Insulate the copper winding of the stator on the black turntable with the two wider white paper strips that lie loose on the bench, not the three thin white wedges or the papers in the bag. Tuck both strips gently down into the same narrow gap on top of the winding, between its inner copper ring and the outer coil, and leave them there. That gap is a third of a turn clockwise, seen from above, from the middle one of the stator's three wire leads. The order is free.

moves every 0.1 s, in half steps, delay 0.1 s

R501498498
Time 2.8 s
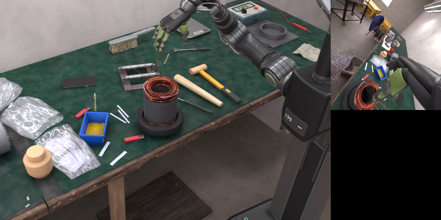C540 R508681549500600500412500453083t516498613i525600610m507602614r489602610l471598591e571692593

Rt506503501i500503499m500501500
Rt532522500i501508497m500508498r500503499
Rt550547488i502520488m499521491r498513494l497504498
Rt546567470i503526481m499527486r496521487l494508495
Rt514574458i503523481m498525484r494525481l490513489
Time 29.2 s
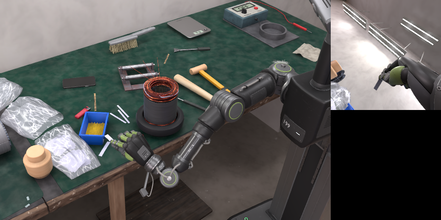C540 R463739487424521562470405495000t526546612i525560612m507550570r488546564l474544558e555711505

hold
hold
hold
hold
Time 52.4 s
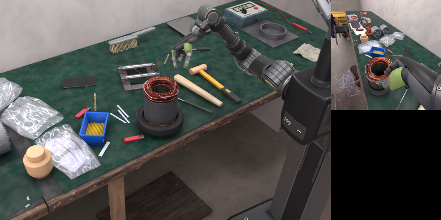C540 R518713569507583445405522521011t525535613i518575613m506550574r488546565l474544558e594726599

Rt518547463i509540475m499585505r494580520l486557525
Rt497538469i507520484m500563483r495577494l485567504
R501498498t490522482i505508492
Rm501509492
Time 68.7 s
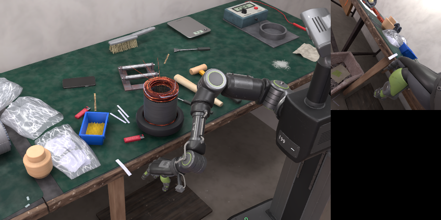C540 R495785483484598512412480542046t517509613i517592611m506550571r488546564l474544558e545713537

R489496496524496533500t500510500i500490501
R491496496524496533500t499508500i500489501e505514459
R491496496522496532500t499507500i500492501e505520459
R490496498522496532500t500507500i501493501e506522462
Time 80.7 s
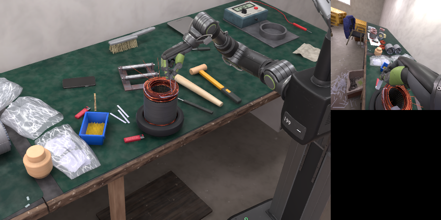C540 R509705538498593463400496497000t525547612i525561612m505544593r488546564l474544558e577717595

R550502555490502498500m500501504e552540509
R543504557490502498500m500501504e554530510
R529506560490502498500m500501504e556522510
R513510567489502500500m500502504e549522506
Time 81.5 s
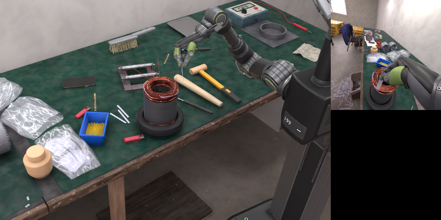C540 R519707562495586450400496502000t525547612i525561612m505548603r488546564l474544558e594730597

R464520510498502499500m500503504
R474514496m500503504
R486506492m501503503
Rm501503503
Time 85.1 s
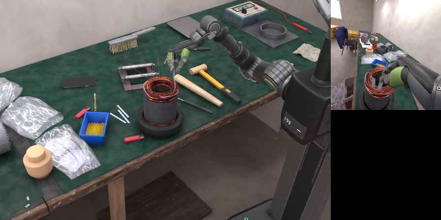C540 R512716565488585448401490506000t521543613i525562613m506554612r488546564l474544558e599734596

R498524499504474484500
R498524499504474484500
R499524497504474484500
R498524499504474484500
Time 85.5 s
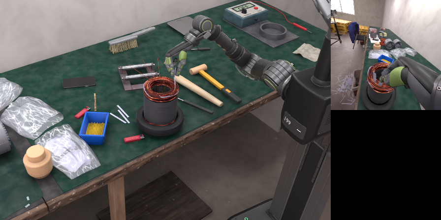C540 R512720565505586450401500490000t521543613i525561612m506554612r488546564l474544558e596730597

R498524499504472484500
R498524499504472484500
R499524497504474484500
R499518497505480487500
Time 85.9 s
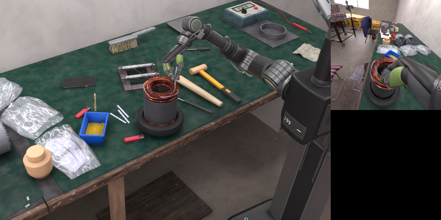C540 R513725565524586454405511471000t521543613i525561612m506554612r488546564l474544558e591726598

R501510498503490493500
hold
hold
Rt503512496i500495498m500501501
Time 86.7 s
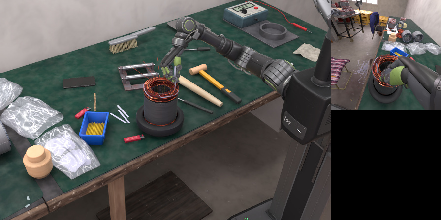C540 R513728565532585458408517463000t522546612i525559612m506554612r488546564l474544558e588723598

Ri499497499m500504501
Ri499494498
Rm502505501
Rm502504501
hold
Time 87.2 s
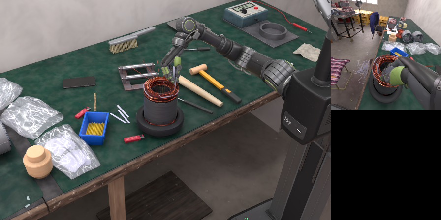C540 R513728565532585458408517464000t522548612i525562612m506555611r488546564l474544558e588723598

Rm501502502
Rm500500501
Rm499498501
Rm498497500
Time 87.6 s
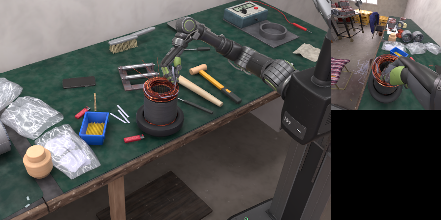C540 R513728566532585458408517464000t522548612i525562612m507556612r488546564l474544558e588723598

Rm498496499
Rm499495498
Rm499495496
Rm500497497
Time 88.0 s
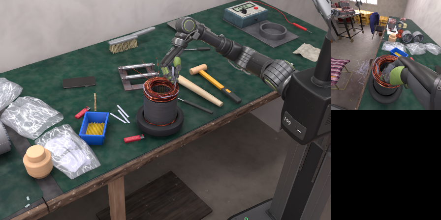C540 R512728565532585458408517463000t522548612i525562612m505555613r488546564l474544558e588723598

Rm501499498
Rm501498497
Rm501498498
Rm501497498
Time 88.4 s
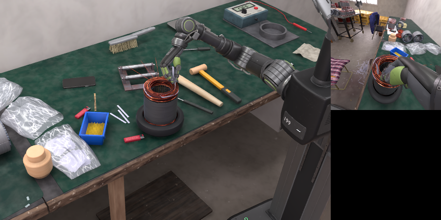C540 R512728565532585458408517463000t522548612i525562612m506555611r488546564l474544558e588723598

Rm501498500
Rm500501502
hold
hold
R496496500491498490500m499502501
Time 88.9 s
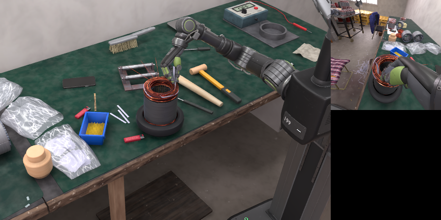C540 R513728565532585458408517464000t522548612i525562612m506553611r488546564l474544558e588723598

R495494502481498482500m499503502
R496494499475506482500e487502495
R501498492477516487500m501500500
R504500489484522492500m501499499
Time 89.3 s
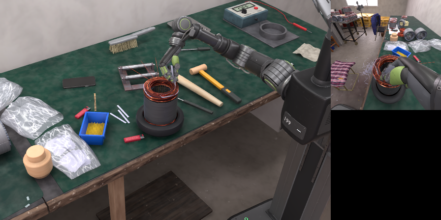C540 R512727566539577450410521462000t522548612i525562612m505556613r488546564l474544558e586721598

R504504489491522496500
R503508493
R501512496498506499500
R501514498
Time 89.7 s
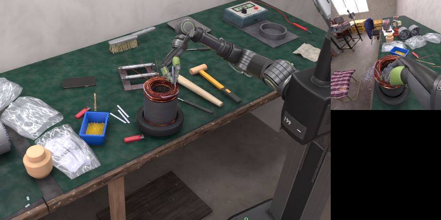C540 R512728564534571438406521472000t522548612i525562612m506554611r488546564l474544558e590726598

R503516499
R504516500m499504502
R508518501m499506504
R509518504m498507504
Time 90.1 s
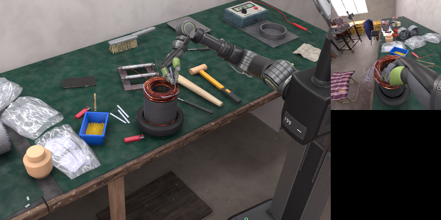C540 R512728563533571438406520473000t522548612i525562612m506552610r488546564l474544558e590726597

R511520504m499507504
Rm499508504
Rm500507504
R506522500m501506503
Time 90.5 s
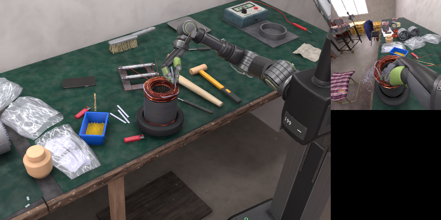C540 R513728564532571438406519473000t522548612i525562612m505555612r488546564l474544558e591727597

Rm502505503
Rm502504502
Rm501503502
Rm499501501
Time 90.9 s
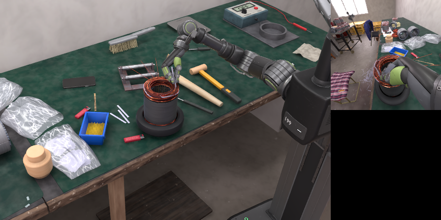C540 R513728564532571438406519473000t522548612i525562612m507556613r488546564l474544558e591727597

Rm498500500
Rm498498499
R504520500m498497498
Rm498496497
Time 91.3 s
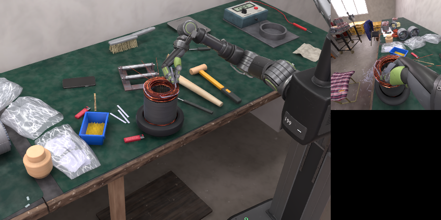C540 R513728564532571438406519473000t522548612i525562612m507555612r488546564l474544558e591727597

hold
hold
R508520501m500497500
Rm501498501
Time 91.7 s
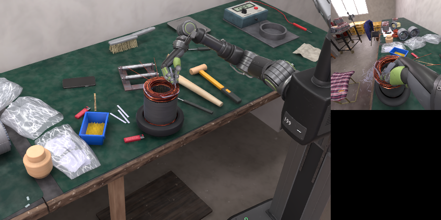C540 R513728564532571438406519473000t522548612i525562612m505553610r488546564l474544558e591727597

Rm501498501
R511518500510500497500m501500502
R510516497516500497500m502502502
R508516495522500498500m502504503
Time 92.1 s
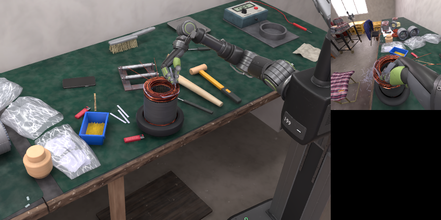C540 R513728564532572438406519473000t522548612i525562612m506552611r488546564l474544558e591727598

R508516495520498497500m501505503
R508516495516498497500m499505502
hold
Rm498504500
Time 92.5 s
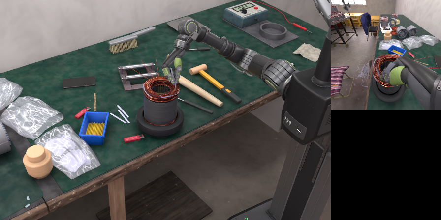C540 R513728564531579448405521476000t522548612i525562612m508555613r488546564l474544558e591725598

Rm498502499
Rm498501499
Rm498499500
Rm499498501
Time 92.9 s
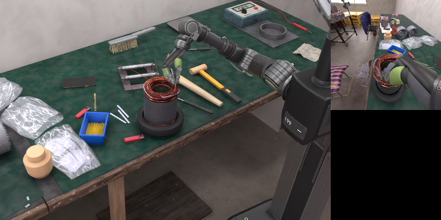C540 R513728563531580448405521476000t522548612i525562612m506555610r488546564l474544558e591725598

Rm500495500
Rm500494500
R508518501
Rm501497501
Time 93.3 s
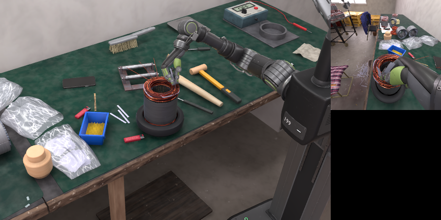C540 R513728563531580448405521476000t522548612i525562612m505551610r488546564l474544558e590725598

Rm501502502
Rm502506503
Rm502509503
Rm501509502
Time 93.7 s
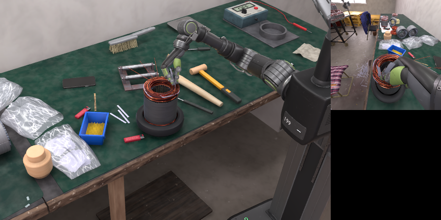C540 R513728563531580448405522476000t522548612i525562612m507552612r488546564l474544558e590725598

R506518500m499509501
hold
R503518499503500497500m498505502
R501518498510502497500m498501502
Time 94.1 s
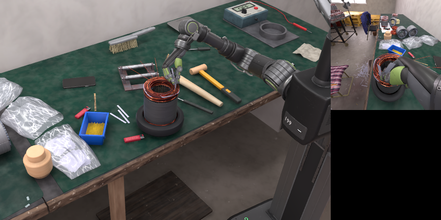C540 R514728563531580448405521476000t522548612i525562612m507557611r488546564l474544558e591725598

R503518497516504497500m498495500
R504518495520504497500m499492499
R506518496519504496500m500492499
R509518499m500493499
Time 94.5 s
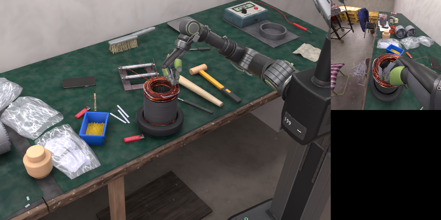C540 R513728563529584454405522480000t522548612i525562612m505553610r488546564l474544558e591724598

Rm501498501
Rm501503502
R512516502501500496500m502508503
R512516502m503510503
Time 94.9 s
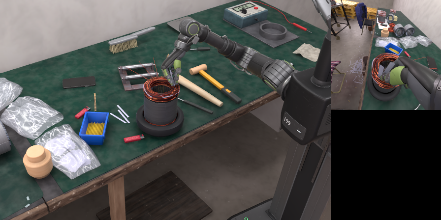C540 R512729563529586458404523482000t522548612i525562612m506550611r488546564l474544558e590723599

Rm502510502
Rm500510503
Rm499509503
Rm498506504
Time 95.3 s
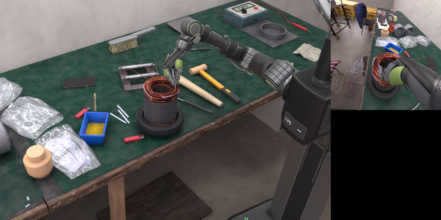C540 R514729563528586458404523482000t522548612i525562612m508556611r488546564l474544558e591724599

Rm498501502
Rm498496501
Rm498494500
Rm499495500
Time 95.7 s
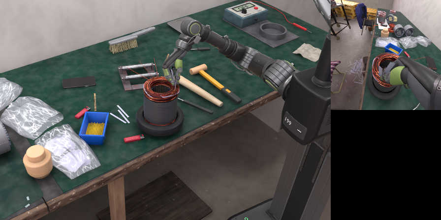C540 R513728563528586458404522482000t522548612i525562612m506555611r488546564l474544558e591724599

hold
Rm501501501
Rm502505501
Rt499495502i500501501m502508501
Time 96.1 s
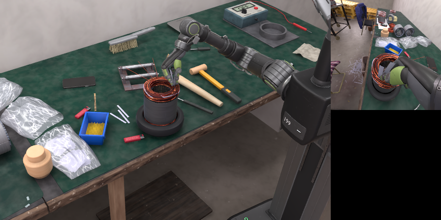C540 R512729563528586458404522482000t522548612i525562612m505551611r488546564l474544558e590723599

Rm503507501
Rm502508501
Rm501507503
Rm498505503
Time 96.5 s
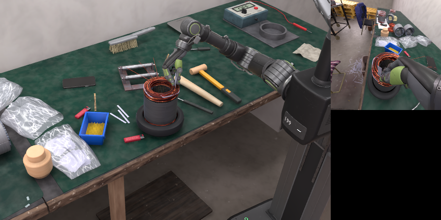C540 R514729563528586458404523482000t521544613i525563613m508556610r488546564l474544558e591724599

Rm498499502
R503516499m498494500
Rm499493499
Rm499492499
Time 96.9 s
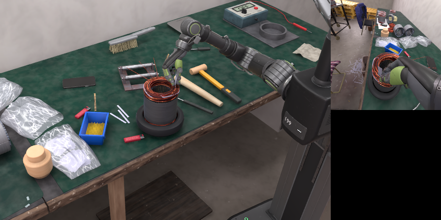C540 R513729563528586458404522482000t521543614i525563613m506554611r488546564l474544558e591723599

Rm499494499
R510516502m499498501
Rm500502501
Rm501507502
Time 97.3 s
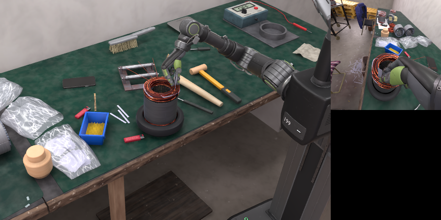C540 R512729562528586458404522482000t521543614i525563613m505550611r488546564l474544558e590723599

Rm502508501
R510514502m502508501
R507510503m503509502
R506506502m503508503
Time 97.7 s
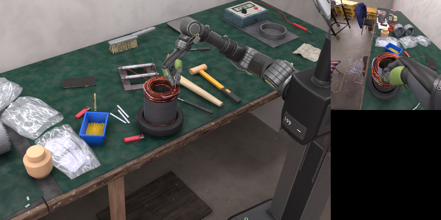C540 R513729563528586458404523482000t521543614i525563613m506555610r488546564l474544558e591723599

R506504502m501503503
R504504501m498496501
Rm497493499
Rm498493499
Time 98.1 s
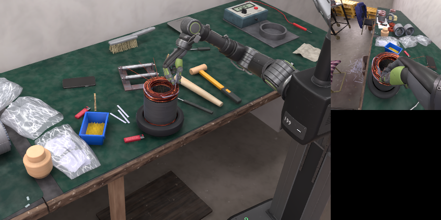C540 R514728564529586458404523482001t521543614i525563613m508559613r488546564l474544558e591723599

Rm498492498
Rm499491497
R507506503t495492500i495502500m500484480
R506504507t495489500i494506501m501491460
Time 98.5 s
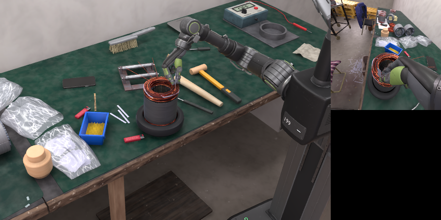C540 R513728563529586458404523482000t521543614i525563613m505555613r488546564l474544558e590723599

R508496514m501500454
R503484520m501507475
R496474526i498503500m500504496
R494460532i499502500m500500502
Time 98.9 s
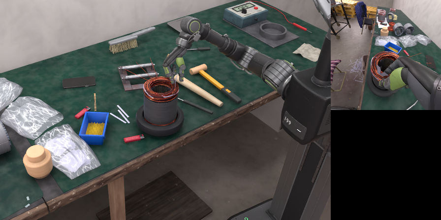C540 R514727567530586458405524482009t516533614i519567613m506550568r488546564l474544558e590722599

R497446535
R498436533
R498438527
R499460515
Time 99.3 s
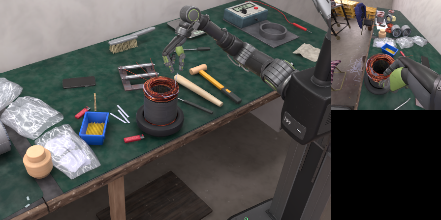C540 R513718573530586458405524482010t516532614i519567613m506550570r488546564l474544558e587718599

hold
hold
hold
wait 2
R501500498
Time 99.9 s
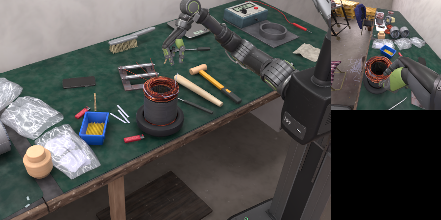C540 R513713575530586458405524482010t516532614i519567613m506550570r488546564l474544558e584716599

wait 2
R501484498t500498500i499504500
R501466498t500492500i499509501
R501450498t500487500i498514500
R501446498t500483500i498518500
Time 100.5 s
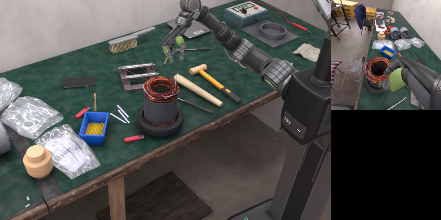C540 R513709575530586458405524482016t516528614i518570613m506550570r488546564l474544558e583714599

R501448498t500486500i499516499
R501448498i499511499
R501456496
R501464496
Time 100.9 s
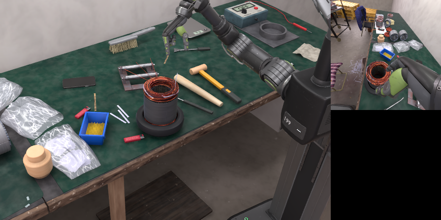C540 R513699575530586458405524482039t516513614i517587612m506550570r488546564l474544558e579709597

R501480496
hold
R501498498
hold
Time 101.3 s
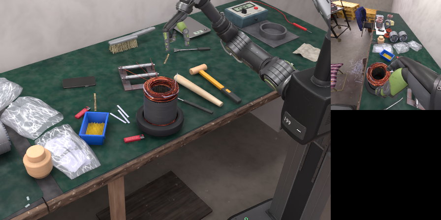C540 R513696575530586458405524482040t516512614i517588612m506550570r488546564l474544558e577706597

hold
hold
hold
hold
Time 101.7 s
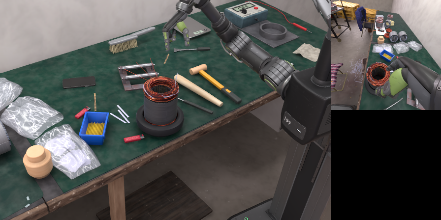C540 R513696575530586458405524482040t516512614i517588612m506550570r488546564l474544558e577706597

hold
hold
hold
hold
